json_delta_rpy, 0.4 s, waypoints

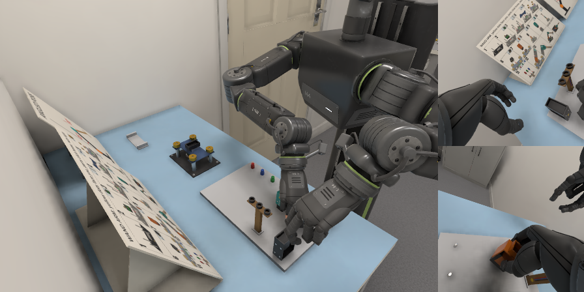R 350 288 43, 0 0 -100, 31 95 0, 15, tips 13 25 104, 19 53 106, 5 53 105, -8 34 52, -17 33 47. L 415 411 157, 0 0 -100, -100 0 0, 32, tips 13 -17 105, 20 -62 105, 5 -62 105, -9 -34 56, -18 -33 50. Base. Camera 634 656 557, -21 -79 -57, -96 29 -4

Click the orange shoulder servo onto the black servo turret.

{"right": {"position": {"x": 1.7, "y": -4.3, "z": 47.0}, "rotation": {"roll": 0.0, "pitch": 0.0, "yaw": -1.5}, "grip": 0.01, "thumb": {"thumb_x": 1.6, "thumb_y": 18.1, "thumb_z": -6.2}, "index": {"index_x": -1.3, "index_y": -10.3, "index_z": -3.1}, "middle": {"middle_x": -0.3, "middle_y": -6.8, "middle_z": -3.0}, "ring": {"ring_x": 0.0, "ring_y": 0.0, "ring_z": -2.6}, "little": {"little_x": -0.1, "little_y": 0.0, "little_z": -2.6}}, "left": {"position": {"x": -0.4, "y": -0.2, "z": 0.1}, "thumb": {"thumb_x": 0.2, "thumb_y": -0.1, "thumb_z": 0.0}, "index": {"index_x": 0.0, "index_y": 0.2, "index_z": 0.0}, "middle": {"middle_x": 0.2, "middle_y": -0.1, "middle_z": -0.1}, "ring": {"ring_x": 0.0, "ring_y": 0.0, "ring_z": -0.1}, "little": {"little_x": 0.3, "little_y": 0.0, "little_z": 0.2}}}
